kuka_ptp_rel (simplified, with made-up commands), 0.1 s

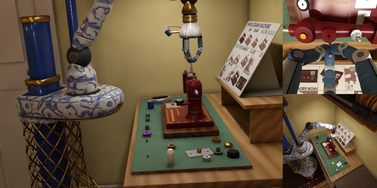R joints -6 28 3 80 -1 73 -74, 563 67 288, 0 0 -100, 13 99 0, 1, tips 0 -8 146, 8 4 146, -7 4 146. Torso joints 519. Base. Camera 952 -1275 482, -41 88 -23, 91 41 -7

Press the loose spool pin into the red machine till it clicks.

PTP_REL {A1 -0.03, A2 0.30, A3 0.03, A4 -0.32, A5 -0.04, A6 0.05, A7 0.06}
GRIP(0.2)
